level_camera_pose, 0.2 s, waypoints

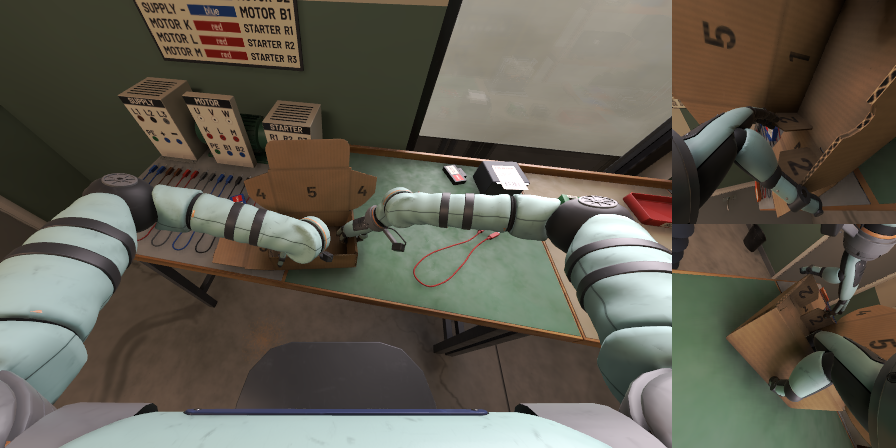R 48 554 350, 0 98 21, -100 0 0, 17, tips 13 28 102, 18 57 104, 3 58 105. L -152 515 312, -52 85 -8, 16 1 -99, 81, tips 14 21 97, 18 -100 97, 4 -99 100. Base. Head 0 50. Camera 1432, 0 81 59, 100 0 0
R512638338500598521400500500017t500500500i500500500m500500500 L462629328448585492516501401081t500500500i500500500m500500500 B500500500 E500500

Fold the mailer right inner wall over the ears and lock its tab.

R513639338499598521400499499000t501508498i500492498m500495499 L462629328448585492516500401081i499505502m504497499
